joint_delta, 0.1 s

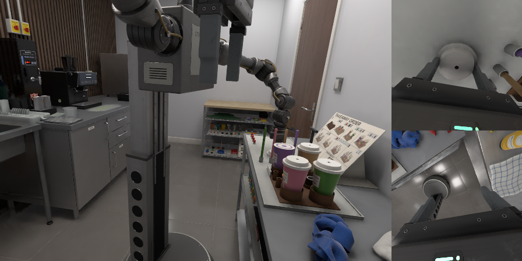R joints -9 125 11 117 -73 30 127, 372 -512 460, 0 0 -100, 0 -100 0, 110. L joints 75 50 -121 89 -47 -9 -38, 450 427 36, 0 0 -100, 25 -97 0, 80. Torso joints 901. Base. Camera 462 -822 463, -37 89 -27, 92 39 5

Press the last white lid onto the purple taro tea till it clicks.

R502499499501499500499500 L556533512567441497527490 B500500500
